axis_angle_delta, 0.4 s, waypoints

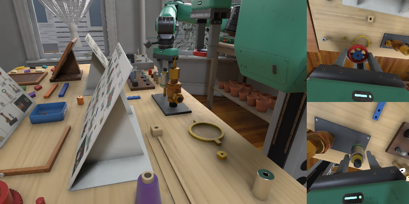R 388 -243 111, 0 0 -100, 53 -85 0, 51. L 382 117 272, -1 0 -100, 0 -100 0, 59. Base. Camera 607 578 344, -18 -90 -40, -98 20 0

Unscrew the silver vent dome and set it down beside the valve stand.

right position: 0.0 0.0 0.0; rotation: 0.00 0.00 -1.00 54.8
left position: 0.0 0.0 0.0; gripper: 4.9
base: 0.0 0.0 0.0
